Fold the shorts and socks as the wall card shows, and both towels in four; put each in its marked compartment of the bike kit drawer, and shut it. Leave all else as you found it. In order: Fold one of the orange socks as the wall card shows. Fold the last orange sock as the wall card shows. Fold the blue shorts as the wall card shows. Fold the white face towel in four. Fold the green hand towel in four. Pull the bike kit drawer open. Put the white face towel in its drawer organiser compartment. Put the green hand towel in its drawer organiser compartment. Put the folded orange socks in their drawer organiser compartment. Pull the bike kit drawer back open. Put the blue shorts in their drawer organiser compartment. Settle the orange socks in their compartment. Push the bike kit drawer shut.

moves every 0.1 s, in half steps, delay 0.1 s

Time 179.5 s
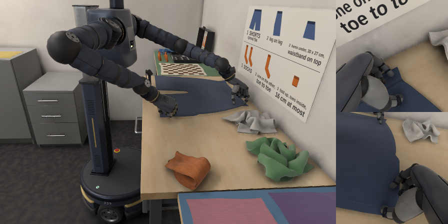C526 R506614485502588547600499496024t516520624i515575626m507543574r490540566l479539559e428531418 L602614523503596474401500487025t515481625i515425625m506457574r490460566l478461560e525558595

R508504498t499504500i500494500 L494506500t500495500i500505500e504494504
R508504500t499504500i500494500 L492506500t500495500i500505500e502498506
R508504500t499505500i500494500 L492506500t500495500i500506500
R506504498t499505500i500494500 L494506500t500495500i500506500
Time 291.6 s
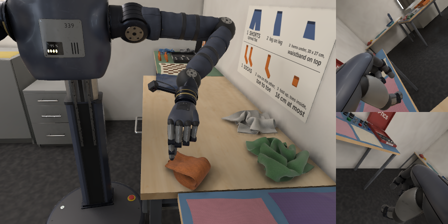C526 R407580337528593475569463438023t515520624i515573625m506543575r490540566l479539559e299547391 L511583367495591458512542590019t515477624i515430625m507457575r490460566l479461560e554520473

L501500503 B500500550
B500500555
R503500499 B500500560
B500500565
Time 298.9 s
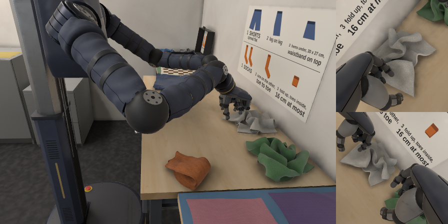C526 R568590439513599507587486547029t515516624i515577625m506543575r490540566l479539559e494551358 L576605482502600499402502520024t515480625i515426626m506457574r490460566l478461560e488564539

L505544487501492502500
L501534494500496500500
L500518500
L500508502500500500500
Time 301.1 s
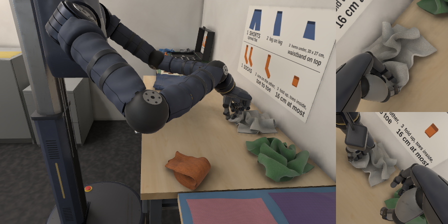C526 R568590439513599507587486547029t515516624i515577625m506543575r490540566l479539559e494551358 L579613479501600500401501515000t515462625i516444627m507457574r490460566l478461560e489564530

hold
Lt500493499i501503499
Lt501485494i502513495m500500499r500500499l500500499
Lt503471489i505524488m500500497r500500497l501500497
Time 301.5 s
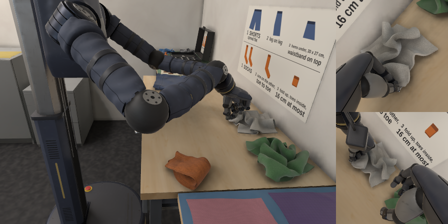C526 R568590439513599507587486547029t515516624i515577625m506543575r490540566l479539559e494551358 L579614479500600500401500515000t515460626i517450625m507457574r490460566l478461560e489564530

Lt504463483i507531482
Lt504463484m500500497r500500497l501499497
L500506502m500500497r500500497l501500497
Lm500500497l500500498
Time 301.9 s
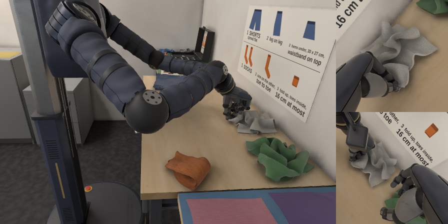C526 R568590439513599507587486547029t515516624i515577625m506543575r490540566l479539559e494551358 L579614479500600500401500515000t513459626i517452625m507457571r490460563l479461557e489564530

L499504504m500500497r500500497l500500498
Lm500500497l500500498e502496507
R500500502 Lm500500497r500499497l500499498
R500500502 Lt507465484m500500497l500499498
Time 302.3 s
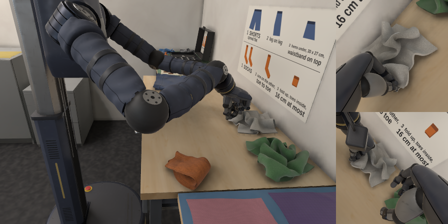C526 R568590439513599507587486547029t515516624i515577625m506543575r490540566l479539559e494551358 L579614479500600500401500515000t511458625i517452625m507456567r490460559l479460554e490564530

Lm500500497
L499496504r499499498l500499499
L495484505m500499498l500499499
L493472504r500499499
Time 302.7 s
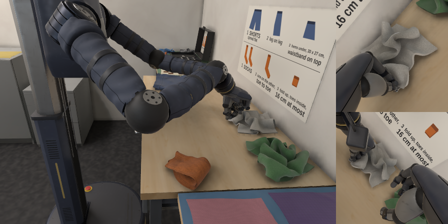C526 R568590439513599507587486547029t515516624i515577625m506543575r490540566l479539559e494551359 L579613480500600500401500515000t511458625i517452625m506456564r490459557l478459552e490563531

R500500500 L493466504r500498499
L495474503i506529483m500500499
L498488501
Lt505499499i500497501m500501501r500500502l501500501
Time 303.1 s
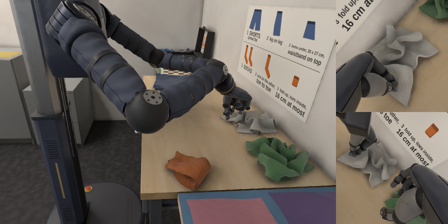C526 R568590439513599507587486547029t515516624i515577625m506543575r490540566l479539559e494551359 L578608480500600500401500515000t510458625i517452625m506455563r490457556l478458551e490563533

Lm500501505r500502505l501501504
Lm500501507r500502507l501502506
Lt503482493i502516493r500501504l500502504
Lt503480493i503518493m500500497r500499497l500500498
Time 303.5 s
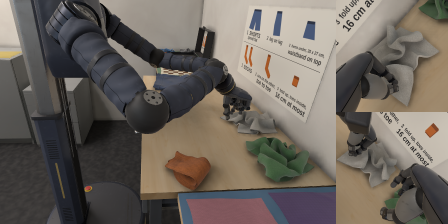C526 R569590439512599507587486547029t515516624i515577625m506543575r490540566l479539559e494551359 L578607480500600500401500515000t514460625i517448626m506456569r490459562l479460556e490563534

L500500502t502486495i499512495m500500497r500500497l501499498
Lt502497499i496501499m500500497r500500497l501499498
Lt504501500i500497501r500500499l500499499
Lm500500503r500500502l500500502
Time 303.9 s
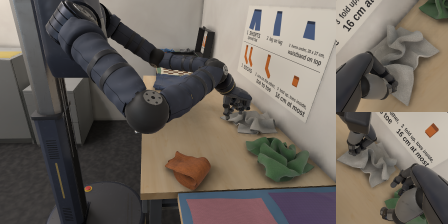C526 R569590439512599507587486547029t515516624i515577625m506543575r490540566l479539559e494551359 L578607481500600500401500515000t510459624i517452624m506456566r490459559l479460554e490563534

Lm500500505r500501505l500501504
Lt504495498i501503499
Lt503494498m500500501r500500502l500500501
Lm500500499r500500499l500500499
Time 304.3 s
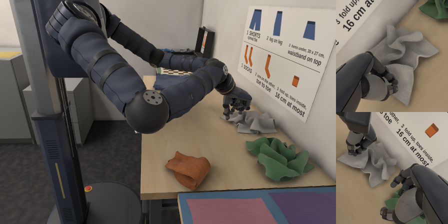C526 R569590439513599507587486547029t515516624i515577625m506543575r490540566l479539559e494551359 L578607481500600500401500515000t512459624i518450625m506456571r490459563l479460557e490563534

Lt503497499i500499500m500500499r500500499
Lt503498499m500500501r500500501l501500501
Lm500500502
Lt502497499m500500503r500500502l500500502
Lt502496499i500499500m500500501
hold
Ll500500499
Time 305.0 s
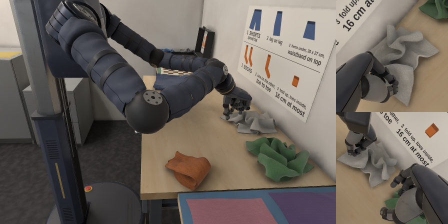C526 R569590439513599507587486547029t515516624i515577625m506543575r490540566l479539559e494551359 L578607481500600500401500515000t512461624i518451625m506456572r490459564l478460557e490563534

Lr500500499
hold
hold
hold
Li500498500
Lt502496499
hold
hold
hold
Lt502497499
hold
hold
Li501498500m500500499
hold
hold
Lr500500499
Lm500500499
Ll501500499
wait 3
L499500498500506500500
L497500495499512498500t501501499i500494501m500500501l500500501
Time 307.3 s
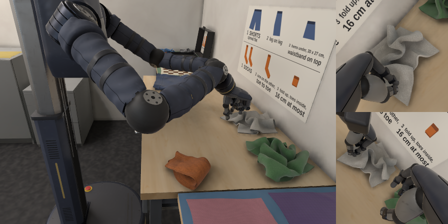C526 R569590439513599507587486547029t515516624i515577625m506543575r490540566l479539559e494551359 L578607480500600500401500515000t512461624i519452625m506456570r490459562l479460556e490563534

L495500495499520496500t501514501i499482503m500500502r500500502l500500502
L493500494499524496500t501525500i499469502m500500504
L493500494499526496500t501525500i498472501l500500502
L495502495497528497500t501515499i498483498r500500502
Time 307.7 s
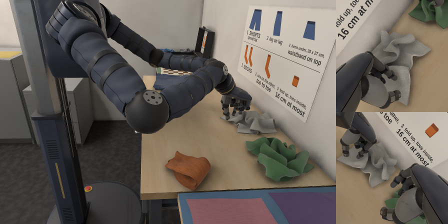C526 R569590439513599507587486547029t515516624i515577625m506543575r490540566l479539559e494551359 L577607479503600499406503533026t513482624i518426628m506456574r490459564l479460558e489563537

L495502495497528497500i498493498
L497500495497526495500t500501500
L499502498497526495500t501499500i499499499
L498504500499528496500t501499501i499500500
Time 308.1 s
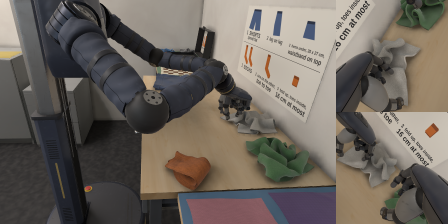C526 R569590439513599507587486547029t515516624i515577625m506543575r490540566l479539559e494551359 L576608478505600497413506549035t514488624i516420626m506456574r490460566l479460559e488563539

L498506500499528496500i499501500l500501500
L498508500499526498500
L500516500498522500500t500499500
L500522500498516500500
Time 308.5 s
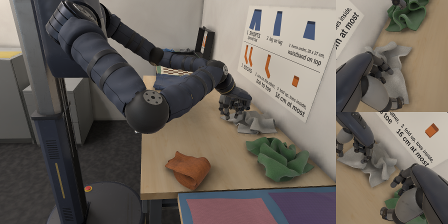C526 R569590439513599507587486547029t515516624i515577625m506543575r490540566l479539559e494551359 L576610478507600494426509567033t515487624i515420626m506456574r490460566l479461559e489562540

L500522500500508500500
L498516500t500499500
L498508500i500501499
hold
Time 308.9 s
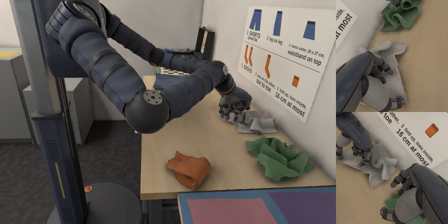C526 R568590439513599507587486547029t515516624i515577625m506543575r490540566l479539559e494551359 L576613478507600494429509570032t514486624i515421626m506456574r490460566l479461559e489563539

L500506502t501499500
hold
Lt501496500i500504500
R500500500 Lt501495500
Li500505500
Lt500496500i500504500
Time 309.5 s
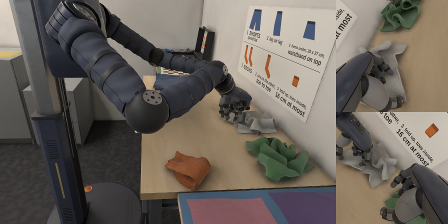C526 R568590439513599507587486547029t515516624i515577625m506543575r490540566l479539559e494551359 L576613478507600494429509570029t515483624i515422625m506456574r490460566l479461559e489563539

Lt500496500i500504500
Lt500496500i500504500
Lt500496500i500504500
Lt500496500i500504500
Lt500496500i500504500
Lt500496500i500505500
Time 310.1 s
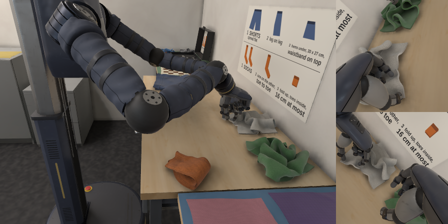C526 R568590439513599507587486547029t515516624i515577625m506543575r490540566l479539559e494551358 L576613477507600494429509570021t515477624i515426625m507456574r490460566l479461559e489563539

Lt500496500
Lt500496500i500505500
Lt500496500i500505500
Lt500496500i500506500
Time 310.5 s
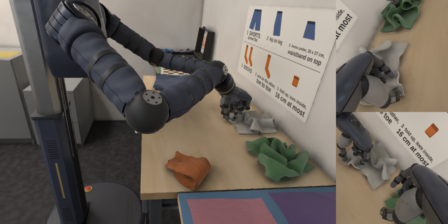C526 R568590439513599507587486547029t515516624i515577625m506543575r490540566l479539559e494551358 L576613477507600494429509570015t515473624i514429626m507456574r490460566l479461559e489563539

Lt500496500i501506500
Lt500496500i501507500
Lt500496500i501508500
Lt500496500i501508499
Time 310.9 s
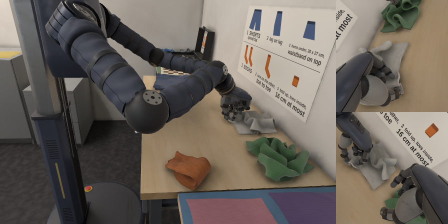C526 R568590439513599507587486547029t515516624i515577625m506543575r490540566l479539559e494551358 L576613477507600493429510570009t515468624i515433626m507456574r490460566l479461559e489563539

Lt500496500i501509499
Lt500496500i501509499
Lt500495500
Lt500495500i500502500
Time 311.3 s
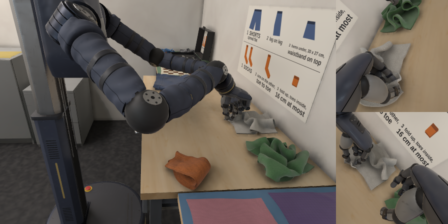C526 R568590439513599507587486547029t515516624i515577625m506543575r490540566l479539559e494551358 L576613477507600493429510570000t515464625i515440626m507456574r490460566l479461559e489563539

Lt500494499i500500499
Lt500494499
Lt500493499
hold
Lt501495500i500501500
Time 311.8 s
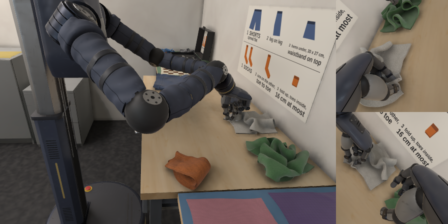C526 R568590439513599507587486547029t515516624i515577625m506543575r490540566l479539559e494551358 L576613477507600494429510570000t514459625i515439626m507456574r490460566l479461559e489563539

Lt501495500i500501500
Lt501494497i501506498
Lt502481493i503520494m500500497r500500498l500499498
Lt504470486i506530487r500500497l501500497
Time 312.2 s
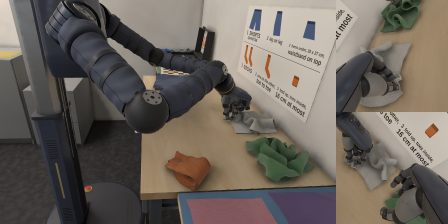C526 R568590439513599507587486547029t515516624i515577625m506543575r490540566l479539559e494551358 L576613478507600494429509570000t514457626i515438626m507456574r490460566l479461559e489563539

Lt504467485i506531486m500500497l501499497
Lm500500497r500500497l501499497
Lm500500497r500500497
Lt504467484i506531485m500500497l500500498
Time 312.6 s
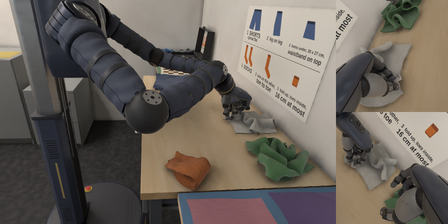C526 R568590439513599507587486547029t515516624i515577625m506543575r490540566l479539559e494551358 L576613477507600494429509570000t514456625i516440626m507456571r491460563l479460556e489563539

Lm500500497r499500497l500500498
L500508502m500500497l500500498
Lm500500497r500499497l500499498
Lm500500497l500499498
Lm500500497r500499498
Lm500499498r500499499l500499499
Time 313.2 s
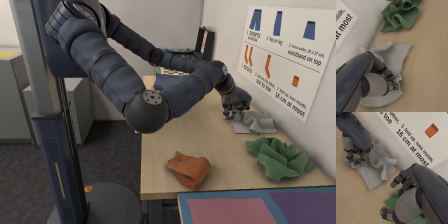C526 R568590439513599507587486547029t515516624i515577625m506543575r490540566l479539559e494551358 L576613477507600494429510570000t515456625i516440626m507456565r490459557l478459552e489563539

hold
Lr499499499
Lm500500499r499499499
L500510502
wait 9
L497496505500502502500
L491480510500504500500
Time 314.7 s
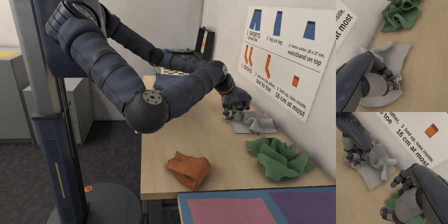C526 R568590439513599507587486547029t515516624i515577625m506543575r490540566l479539559e494551358 L576613477507600493429510570000t515456625i516440626m507455562r490457556l478458551e489563539

L486470517499508498500
L480464524497514497500e492490541
L475470535495520497500
L473478543495524497500
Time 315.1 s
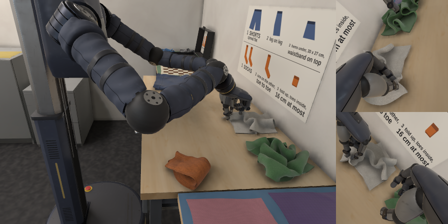C526 R569590439512599507587486547029t515516624i515577625m506543575r490540566l479539559e494551358 L573607481508599492434511574000t515456625i516440626m507455562r490457556l478458551e487562545

L470488546494524499500
L473490545494522499500
L476496537496518499500
L483498529498512500500
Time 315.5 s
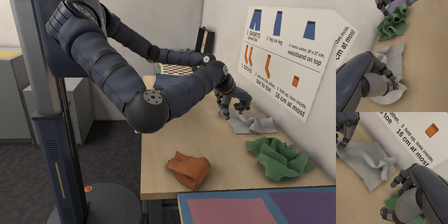C526 R569590439512599507587486547029t515516624i515577625m506543575r490540566l479539559e494551358 L567604490508599486448516584000t515456625i516440626m507455562r490457556l478458551e483562554

L490500514498508500500
L497500503
hold
hold
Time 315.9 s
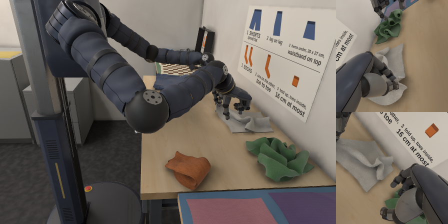C526 R568590439513599507587486547029t515516624i515577625m506543575r490540566l479539559e494551358 L565604494508598484453518587000t515456625i516440626m507455562r490457556l478458551e481562557

R502502507500492502500t500498500i500502500 L500500500498500500500
R505504514498484501500 L500500502496502499500
R509508521498476501500 L500500502495504497500
R510512525497470503500 L500500502493506496500
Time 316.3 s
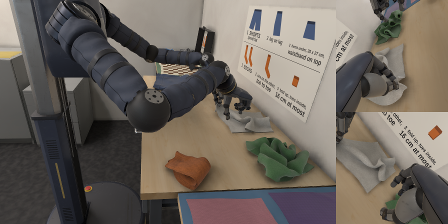C526 R569590440511599507584487552031t515515624i515579625m506543575r490540566l479539559e495551359 L565604494509598483454519587000t515456625i516440626m507455562r490457556l478458551e481563557

R509514529497466503500 L500500502493508496500
R510516527497466503500 L500500502491506496500
R510516527497466503500 L500500500491506496500
R508518525497466503500 L500502502491506496500
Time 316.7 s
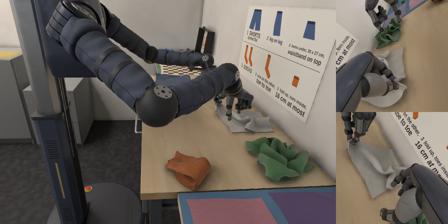C526 R571594446507600506569490571032t515514624i515579625m506543575r490540566l479539559e500550364 L565603494511597477459526587000t515456625i516440626m507455562r490457556l478458551e479564557

R508520525497466503500 L500500502493508496500
R509522523497466503500 L498500500493508496500
R507522522496466501500 L500498500493506496500
R507524522496466501500 L500502502492504498500
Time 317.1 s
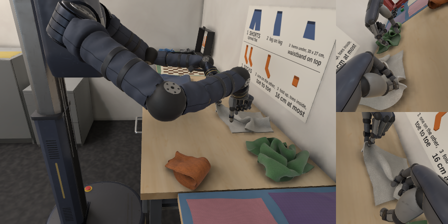C526 R573598451503600505549494587032t515514624i515579625m506543575r490540566l479539559e505550372 L565603494512595470464532588000t515456625i516440626m507455562r490457556l478458551e479565556

R506526524496464501500 L500500502492504498500
R506526524496464501500 L500500502494504499500
R505530522496466501500 L500500502495506497500
R504534517496468499500
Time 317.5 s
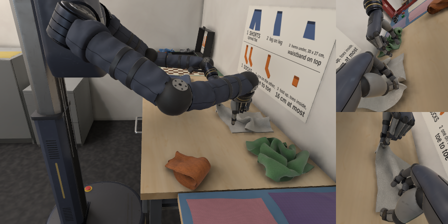C526 R575604457500600502521498598032t515514624i515579625m506543575r490540566l479539559e510552386 L565603494513593465468538587000t515456625i516439626m507455562r490457556l478458551e479566555

R501534513498472500500 L498502500496504499500
R501532506498476501500 L498500500496504499500
R501530502
R500524500498496500500
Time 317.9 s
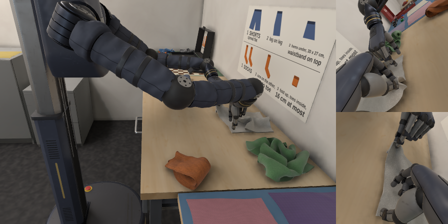C526 R575611459500600501502499600032t515514624i515579625m506543575r490540566l479539559e512552393 L565604494513591462471540587000t515456625i516439626m507455562r490457556l478458551e479567554

R498514500
R500504498
hold
hold
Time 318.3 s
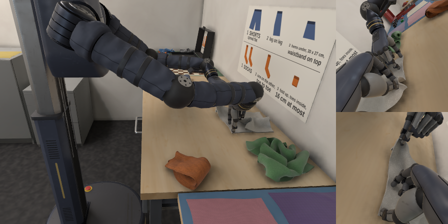C526 R575614459500600500501500600032t515514624i515579625m506543575r490540566l479539559e512553396 L565604494513591462471540587000t515456625i516439626m507455562r490457556l478458551e479567554

Ri500500501
hold
hold
hold
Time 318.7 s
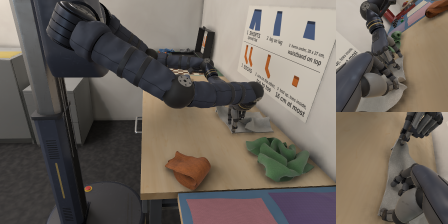C526 R575614459500600500500500600032t515514624i515579626m506543575r490540566l479539559e512553396 L565604494513591462471540587000t515456625i516439626m507455562r490457556l478458551e479567554

R500504502t500504501i500495500
R499504504t500505500
R499504504i500494499
R501504504t500505500i500493500
